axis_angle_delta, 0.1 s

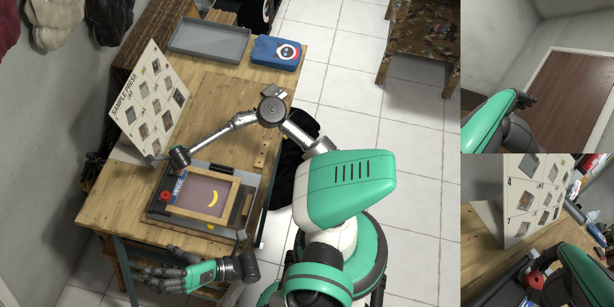R 610 -209 87, 2 -1 -100, 35 -94 1, 26, tips 15 25 124, 23 65 125, 6 67 125, -10 43 56, -22 42 51. L 450 326 456, 99 -12 -9, -15 -89 -43, 96, tips 15 12 123, 21 -106 124, 4 -106 125, -13 -107 122, -28 -104 102. Base. Camera 166 878 1640, 14 -61 -78, -96 -26 4

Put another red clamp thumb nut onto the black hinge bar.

right position: 0.1 -0.1 0.2; rotation: 0.00 -0.02 -1.00 27.3; gripper: 1.1; thumb: 0.3 2.7 -0.9; index: -0.1 -1.4 -0.5; middle: 0.0 -1.4 -0.6; ring: 0.0 0.0 0.0; little: 0.1 -0.1 0.0
left position: 0.0 0.0 0.0; rotation: 0.18 -0.79 -0.59 0.1
base: 0.0 0.0 0.0
